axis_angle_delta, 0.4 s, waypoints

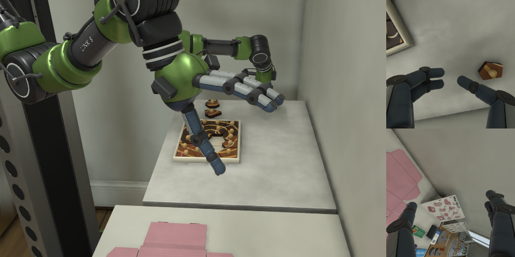R 775 -233 416, 85 -1 -53, 53 1 85, 126, tips 0 -75 146, 12 74 147, -12 74 147. L 419 591 51, 0 -5 -100, -5 100 -5, 21, tips 0 20 129, 12 -19 131, -12 -18 131. Base. Camera 1006 -660 687, -52 71 -47, 82 57 -4

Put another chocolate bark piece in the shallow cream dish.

right position: 0.0 0.1 0.0; index: 0.0 0.0 0.0; middle: 0.0 0.0 0.0
left position: -0.5 9.5 -0.7; rotation: 0.05 -0.01 -1.00 20.2; gripper: 2.1; thumb: 0.0 0.0 0.0; index: 0.0 0.0 0.0; middle: 0.0 0.0 0.0
base: 0.0 0.0 0.0
